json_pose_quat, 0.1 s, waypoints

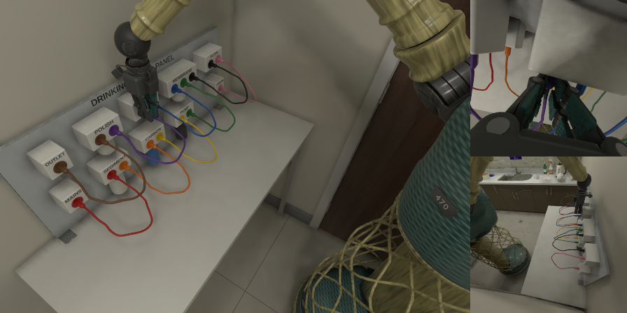R 782 -514 310, 1 -3 -100, -70 -71 2, 13. Base. Camera 683 231 867, -17 -67 -72, -98 20 4
{"arm": {"position": [0.782, -0.514, 0.310], "rotation": [0.014, 0.926, -0.377, 0.012], "gripper": 0.013}, "base": [0.000, 0.000, 0.000]}

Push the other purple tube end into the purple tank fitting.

{"arm": {"position": [0.790, -0.522, 0.310], "rotation": [0.017, 0.926, -0.376, 0.024], "gripper": 0.000}, "base": [0.000, 0.000, -0.001]}
